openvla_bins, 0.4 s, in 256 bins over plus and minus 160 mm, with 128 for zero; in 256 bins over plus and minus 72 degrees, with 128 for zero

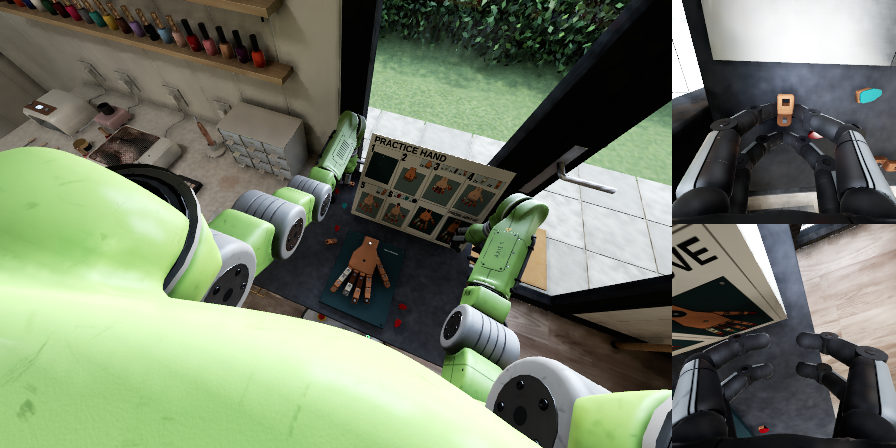R 426 88 740, 0 44 90, 77 57 -28, 25, tips 18 -21 130, 18 20 130, -18 20 131, -18 -20 130. L 40 -173 913, -3 51 86, -37 79 -49, 12, tips 18 15 146, 18 -13 146, -18 -6 145, -18 4 145. Base. Camera 762, 0 -44 -90

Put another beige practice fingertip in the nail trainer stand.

128 128 128 128 128 128 50 128 128 128 128 128 128 128 128 128 128 128 128 96 112 114 129 130 132 1 128 128 128 128 128 128 128 128 128 128 128 128 128 128 128
